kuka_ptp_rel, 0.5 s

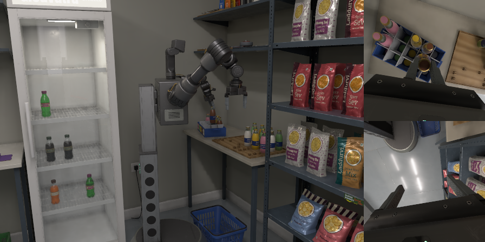R joints 148 40 -125 128 -69 37 -115, 398 -289 1203, -1 0 -100, 96 28 -1, 110. L joints 108 80 -102 81 -75 -4 -74, 497 682 1054, 36 11 -93, 28 -96 0, 29. Torso joints 787. Base. Camera -184 -2096 1499, 14 97 -20, 99 -15 -2

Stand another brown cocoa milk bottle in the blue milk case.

R: PTP_REL {A1 -0.04, A2 0.02, A3 -0.01, A4 0.02, A5 0.02, A6 -0.05, A7 0.01}
L: PTP_REL {A1 -1.74, A2 0.39, A3 -6.07, A4 0.97, A5 7.69, A6 0.49, A7 0.88}
L: GRIP(18.9)
